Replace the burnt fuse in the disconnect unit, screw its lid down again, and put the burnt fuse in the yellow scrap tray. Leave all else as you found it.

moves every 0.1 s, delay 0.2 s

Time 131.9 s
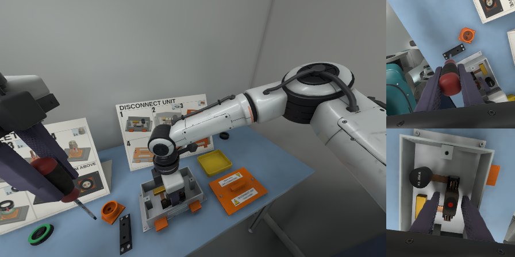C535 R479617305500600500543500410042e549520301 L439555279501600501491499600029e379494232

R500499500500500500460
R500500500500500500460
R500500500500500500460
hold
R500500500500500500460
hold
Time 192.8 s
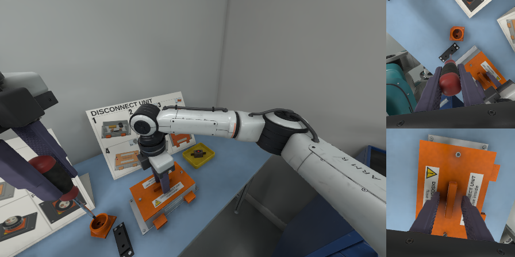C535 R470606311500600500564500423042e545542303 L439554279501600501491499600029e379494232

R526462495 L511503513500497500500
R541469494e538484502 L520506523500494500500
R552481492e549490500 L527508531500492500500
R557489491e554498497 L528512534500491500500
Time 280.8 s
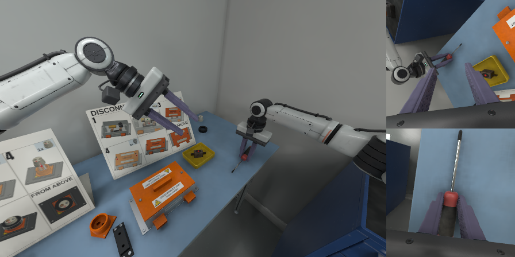C535 R561620355499600500430499572027e600551290 L494556329570571509430571491056e395535275

hold
hold
R500501500500500500514
hold
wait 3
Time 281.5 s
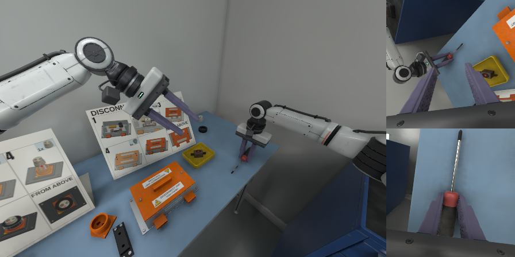C535 R561621355499600501430499572027e600551290 L494556329570571509430571491056e395535276

hold
R500490500
R500474500
R500458500
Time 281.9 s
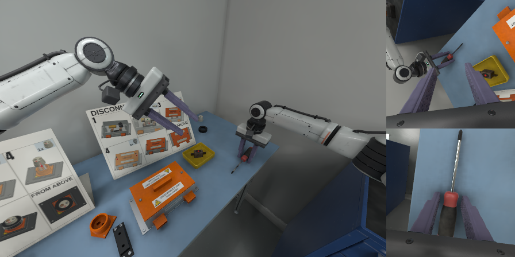C535 R561621355499600500430499572041e600552290 L494556329570571509430571491056e395535276

R500446499
R500447499
R500457500
R500472500
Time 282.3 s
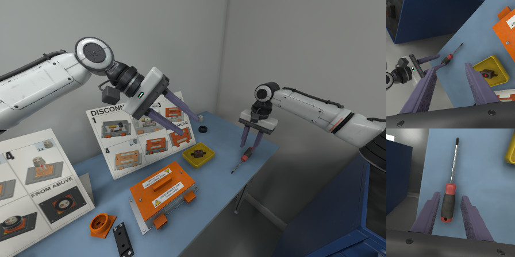C535 R561601355499600501430498572041e601545291 L495556329570571509430571491056e395535276

R500488500e497491502
hold
hold
hold
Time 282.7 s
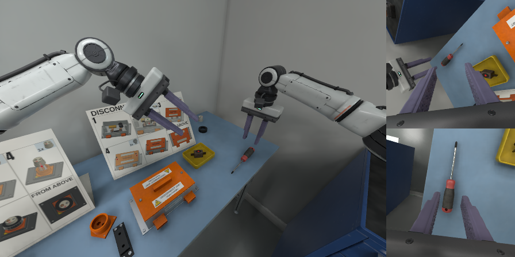C535 R561592355499600501430499572041e599540291 L495556329570571509430571491056e395535276

hold
hold
hold
hold
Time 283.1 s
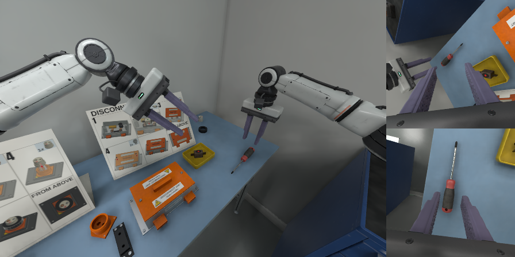C535 R561592355499600501430499572041e599540292 L495556329570571509430571491056e395535276

hold
hold
hold
hold
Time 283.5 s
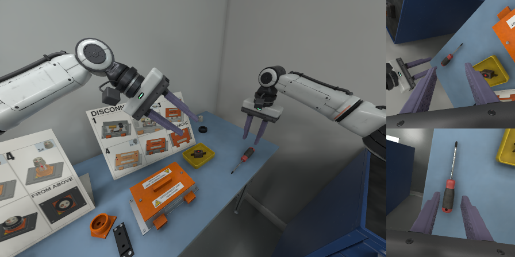C535 R561592355499600501430499572041e599540292 L494556329570571509430571491056e395535276

done
